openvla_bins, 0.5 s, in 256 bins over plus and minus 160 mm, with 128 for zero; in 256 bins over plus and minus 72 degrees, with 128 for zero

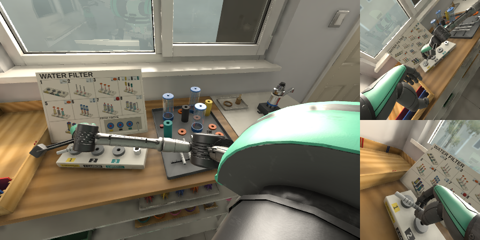R -368 95 574, -29 63 72, -53 -74 43, 6, tips 15 36 124, 23 57 125, 5 57 125, -10 42 56, -22 41 51. L -453 115 264, -4 77 64, -16 62 -77, 50, tips 15 -14 124, 21 -79 125, 4 -79 125, -12 -80 122, -27 -82 109. Base. Head -45 37. Camera 542, 5 -77 -64

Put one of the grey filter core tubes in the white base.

127 115 118 103 106 139 0 128 128 128 128 128 128 128 128 128 128 128 128 128 128 128 128 128 128 128 128 128 133 128 128 128 128 128 128 128 128 128 128 128 128 128 128 128 128 128 128 128 128
